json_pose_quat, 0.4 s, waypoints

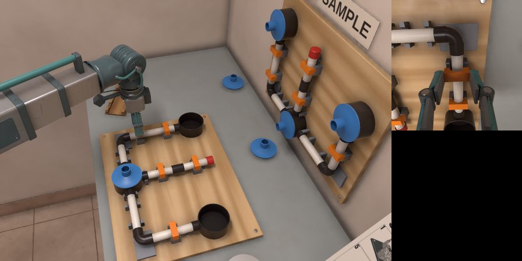R 571 287 928, 0 0 -100, -1 100 0, 39. Base. Camera 525 -455 1662, 20 66 -72, 96 -28 1
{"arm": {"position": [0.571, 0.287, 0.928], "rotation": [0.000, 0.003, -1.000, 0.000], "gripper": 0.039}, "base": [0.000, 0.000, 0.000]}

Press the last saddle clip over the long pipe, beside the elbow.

{"arm": {"position": [0.573, 0.288, 0.923], "rotation": [-0.001, 0.003, -1.000, 0.001], "gripper": 0.028}}
